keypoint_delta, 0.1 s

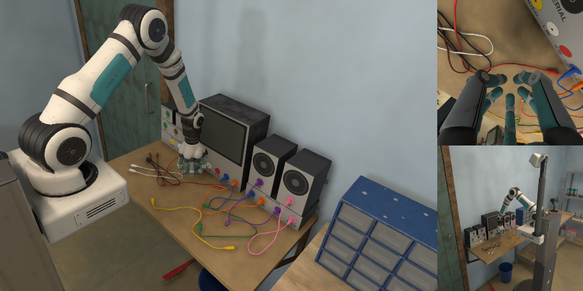R -63 760 950, 1 100 1, 64 0 -77, 29, tips 0 -23 146, 22 -7 146, 13 18 146, -13 18 146, -21 -7 146. Base. Camera 853, 4 55 83, 100 -7 0

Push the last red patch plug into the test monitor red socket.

R481507498506500511491500491t500500500i500500500m500500500r500500500l499500500
